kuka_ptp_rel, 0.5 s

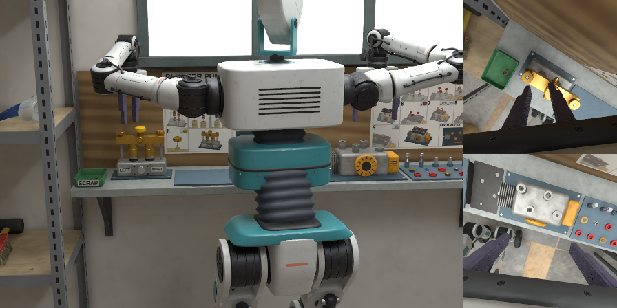R joints 13 100 7 122 -71 102 -147, 311 -402 221, 0 0 -100, 0 -100 0, 128. L joints 98 51 -82 69 -91 105 -130, 541 399 203, 0 0 -100, 54 -84 0, 36. Torso joints 328. Base. Camera -1679 457 631, 95 -18 -25, -19 -98 -1

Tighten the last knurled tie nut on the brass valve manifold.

R: PTP_REL {A1 0.06, A2 -0.04, A3 -0.04, A4 0.00, A5 -0.02, A6 0.04, A7 0.00}
L: PTP_REL {A1 -0.62, A2 -2.29, A3 0.79, A4 6.35, A5 1.41, A6 0.29, A7 28.14}
